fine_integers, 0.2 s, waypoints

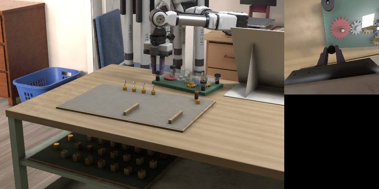R 584 -276 58, 0 0 -100, 76 65 0, 23. Base. Camera 2338 -992 604, -89 33 -32, 35 94 -1
58442,-27579,5829,13065,28532,-47,2327,0,0,0

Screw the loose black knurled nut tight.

58407,-27572,5811,15025,27553,-51,3678,-18,32,3
